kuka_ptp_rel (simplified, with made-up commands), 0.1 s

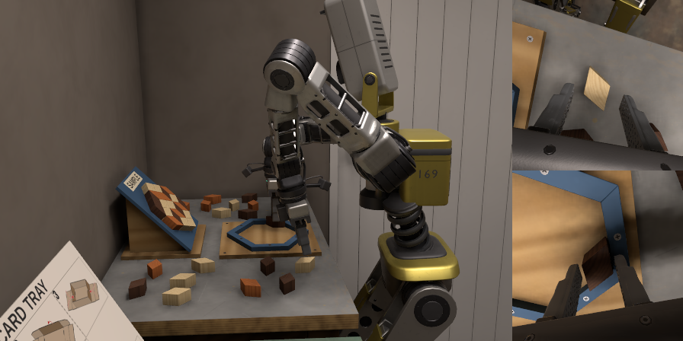R joints 78 59 -86 135 -99 90 -111, 307 -193 47, 1 0 -100, 12 -99 0, 39. L joints 139 14 -142 139 -52 34 -95, 225 103 67, -20 -4 -98, -16 99 -1, 54. Torso joints 379. Base. Camera 240 1313 538, 8 -97 -23, -100 -8 -2

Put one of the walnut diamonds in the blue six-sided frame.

R: PTP_REL {A1 0.35, A2 0.00, A3 0.34, A4 0.09, A5 0.58, A6 0.34, A7 0.05}
R: GRIP(46.6)
